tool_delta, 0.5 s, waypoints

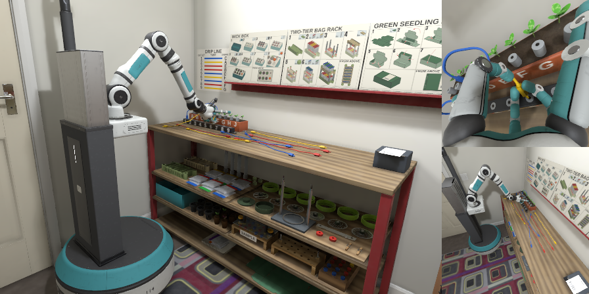R -34 316 1889, 50 43 75, -22 90 -37, 22, tips 0 -18 132, 113 -37 129, 12 15 133, -12 15 133, -113 -37 129. Base. Camera 1173, 1 27 96, 100 -2 0

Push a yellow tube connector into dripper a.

R500509505501500500485t500499501i500500500m483502494r517495488l500500500 B500500500
